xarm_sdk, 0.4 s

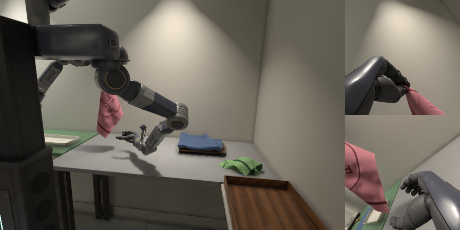R 496 -55 897, 3 100 0, 100 -3 0, 63, tips 15 8 124, 21 86 125, 4 86 125, -13 87 121, -27 89 109. L 567 53 1277, 57 -47 -67, -52 42 -74, 0, tips 14 -42 124, 22 -49 125, 6 -48 126, -13 -47 122, -28 -49 109. Base. Camera -549 -515 1259, 97 14 -21, 15 -99 2
right.set_servo_cartesian([495.8, -54.5, 896.6, 60.5, -89.9, -152.5])
right.set_gripper_position(561)
right.move_thumb(14.7, 7.6, 124.2)
right.move_index(21.2, 86.2, 125.2)
right.move_middle(3.6, 85.8, 124.7)
right.move_ring(-12.8, 86.6, 121.5)
right.move_little(-27.3, 89.3, 109.0)
left.set_servo_cartesian([566.7, 53.4, 1276.8, -132.0, -0.2, -129.4])
left.set_gripper_position(0)
left.move_thumb(13.7, -42.0, 123.9)
left.move_index(22.0, -48.7, 125.2)
left.move_middle(6.0, -48.2, 125.6)
left.move_ring(-13.0, -47.0, 121.9)
left.move_little(-28.0, -49.4, 109.5)
base.move(0.0, 0.0, 0.0)

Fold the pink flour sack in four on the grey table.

right.set_gripper_position(564)
right.move_thumb(14.8, 7.4, 124.2)
right.move_index(21.1, 85.6, 125.2)
right.move_middle(3.6, 85.2, 124.7)
right.move_ring(-12.7, 86.9, 121.5)
right.move_little(-27.2, 89.2, 109.0)
left.set_servo_cartesian([566.3, 54.0, 1276.2, -132.0, -0.2, -129.5])
left.set_gripper_position(3)
left.move_thumb(20.0, -78.1, 103.2)
left.move_index(18.2, -26.9, 113.9)
left.move_middle(4.8, -37.0, 119.2)
left.move_ring(-13.0, -46.9, 121.9)
left.move_little(-27.9, -49.3, 109.5)
base.move(0.0, -0.1, 0.0)
